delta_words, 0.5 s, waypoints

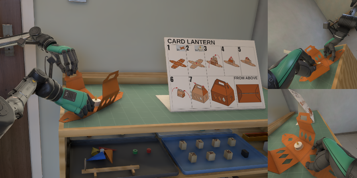R -164 359 878, 7 73 68, 100 0 -10, 32, tips 15 14 125, 15 79 126, 6 44 74, -10 40 66, -21 39 60. L -238 260 991, 41 88 -24, -75 48 45, 0, tips 15 -40 123, 22 -50 125, 5 -49 124, -12 -49 122, -28 -49 110. Base. Camera 374, 2 30 95, 100 -6 0

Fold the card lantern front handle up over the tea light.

R down 5 tipaway 0 open 1t495500499i499500500m500500500r500500499l500500501 L right 35 up 7 near 20 tipnear 7 tipright 11t504465481i497521489m500507496r501507497l501502499 B500500500
